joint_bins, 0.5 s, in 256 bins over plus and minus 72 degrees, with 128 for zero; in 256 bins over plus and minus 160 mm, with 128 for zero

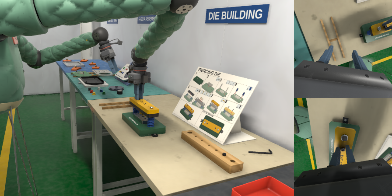R joints 103 21 -119 107 -86 64 -25, 687 37 990, 0 -1 -100, 95 30 0, 18. L joints 36 59 -32 129 -114 88 19, 659 296 1082, 34 -23 -91, -55 -83 0, 60. Torso joints 779. Base. Camera 141 -1060 1315, 46 85 -26, 88 -46 4

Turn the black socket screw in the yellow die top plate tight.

126 129 131 128 126 131 29 42 128 128 128 128 128 128 128 139 128 128 128 128
